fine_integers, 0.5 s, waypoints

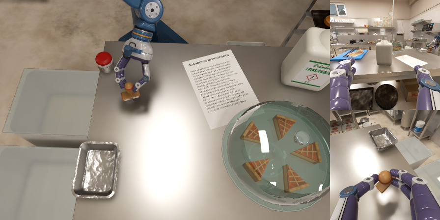R 497 -532 117, 29 -65 -70, -91 -41 1, 23, tips 0 -21 146, 12 18 146, -12 19 147. L 589 318 207, 62 -78 -5, -78 -62 -6, 126, tips 0 75 145, 12 -74 147, -12 -74 147. Camera 860 -714 776, -31 28 -91, 68 74 0
49747,-53184,11747,21510,-13863,8982,2263,0,-2124,14564,1151,1835,14635,-1152,1864,14681,58855,31757,20750,17248,-9005,16847,12610,0,7508,14548,1152,-7404,14656,-1151,-7404,14656

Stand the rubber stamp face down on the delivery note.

58359,-38631,11627,26086,-7521,10921,768,0,-1251,14280,1152,1246,14445,-1151,1134,14462,58810,31746,20753,17245,-9005,16858,12610,0,7508,14548,1152,-7404,14656,-1151,-7404,14656
